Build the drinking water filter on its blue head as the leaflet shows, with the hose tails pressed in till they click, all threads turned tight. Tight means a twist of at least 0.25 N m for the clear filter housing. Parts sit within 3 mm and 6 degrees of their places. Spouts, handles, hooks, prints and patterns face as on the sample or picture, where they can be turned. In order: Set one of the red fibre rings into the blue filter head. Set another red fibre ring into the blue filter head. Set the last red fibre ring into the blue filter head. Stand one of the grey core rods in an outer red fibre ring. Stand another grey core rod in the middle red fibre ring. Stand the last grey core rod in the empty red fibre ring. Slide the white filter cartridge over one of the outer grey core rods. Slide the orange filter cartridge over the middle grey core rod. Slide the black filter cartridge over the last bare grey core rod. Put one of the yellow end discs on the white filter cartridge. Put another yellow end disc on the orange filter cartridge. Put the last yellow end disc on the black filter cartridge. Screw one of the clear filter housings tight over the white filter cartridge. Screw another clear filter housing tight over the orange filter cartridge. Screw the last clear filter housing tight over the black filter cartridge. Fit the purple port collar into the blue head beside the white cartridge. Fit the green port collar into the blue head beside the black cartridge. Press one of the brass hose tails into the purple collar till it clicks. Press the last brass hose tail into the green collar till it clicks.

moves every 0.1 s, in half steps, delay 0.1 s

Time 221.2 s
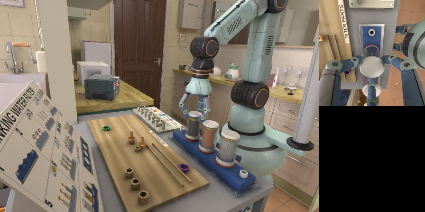C518 R542564409500600501599500488048t500468646i528517646m474515646e607454443

R500498500500614502500
R502498500500614502500
R502498500500616500500
R502498500500614500500
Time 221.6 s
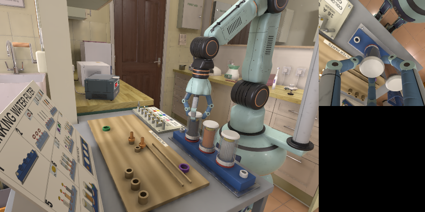C518 R541564409499600501555501417048t500468646i528517646m473515646e607454443

R502498500502614502500
R502498498502614502500
R502498498500614502500
R502498498500614502500i471483485
